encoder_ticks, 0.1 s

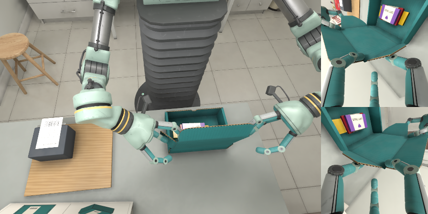R joints 41 19 -14 95 105 -113 30, 573 -93 196, 24 72 -65, 65 38 66, 57, tips 0 -36 146, 32 18 146, -32 18 147. L joints 50 41 -39 92 115 -84 15, 575 153 197, 23 -72 -65, -65 38 -66, 57, tips 0 36 146, 31 -18 147, -32 -19 147. Torso joints 434. Base. Camera 708 -139 697, -46 5 -89, 10 100 1
2512,2262,1887,3132,3247,757,2386,57,0,-36,146,32,18,146,-32,18,147,2619,2518,1599,3097,3358,1093,2215,57,0,36,146,31,-18,147,-32,-19,147,434,0,0,2048

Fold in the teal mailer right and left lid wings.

2497,2257,1904,3123,3257,779,2391,60,0,-40,147,30,22,147,-32,19,146,2600,2516,1611,3089,3377,1114,2219,60,0,40,147,30,-21,147,-32,-19,147,434,0,0,2048
